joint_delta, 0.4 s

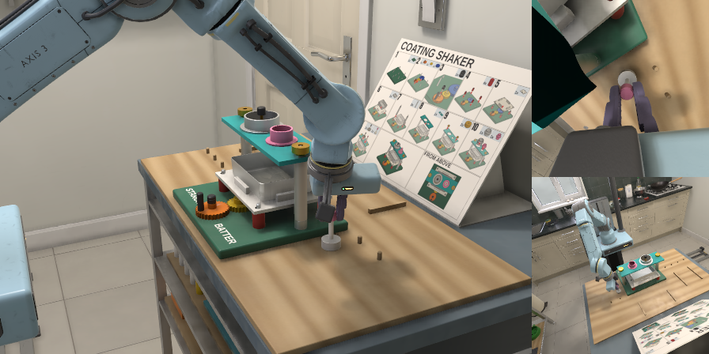R joints 25 50 15 87 -5 50 -105, 640 -109 936, 10 28 -96, 94 -34 0, 16. Torso joints 578. Camera 201 -891 1367, 36 85 -38, 92 -40 -2

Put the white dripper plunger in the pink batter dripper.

R492480488496506527488484
